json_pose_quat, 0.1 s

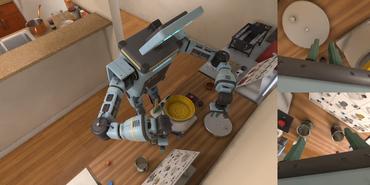R 440 -320 310, 0 0 -100, 71 -71 0, 100. L 532 127 172, -1 -1 -100, -77 -64 1, 24. Base. Camera 651 -603 1209, -49 37 -79, 67 74 -7
{"right": {"position": [0.440, -0.320, 0.310], "rotation": [0.000, -0.924, -0.383, -0.001], "gripper": 0.100}, "left": {"position": [0.532, 0.127, 0.172], "rotation": [0.006, 0.906, -0.423, -0.001], "gripper": 0.024}, "base": [0.000, 0.000, 0.000]}

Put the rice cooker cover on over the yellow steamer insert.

{"right": {"position": [0.440, -0.319, 0.310]}, "left": {"position": [0.556, 0.160, 0.141], "rotation": [0.004, 0.831, -0.556, 0.002]}}
